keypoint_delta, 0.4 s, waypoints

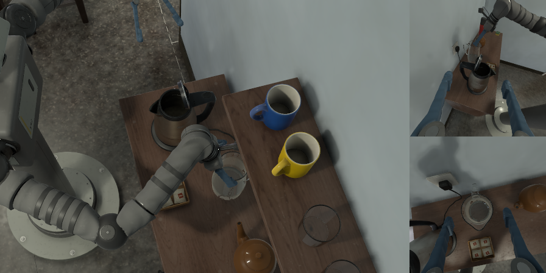R 149 1650 591, 41 91 9, 22 0 -98, 124. L -68 1504 979, 37 57 -73, -89 0 -45, 124. Camera 1903, 5 92 38, 100 -5 0

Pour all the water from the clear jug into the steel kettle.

R520551505498500501501500502 L500500500500500500500500501
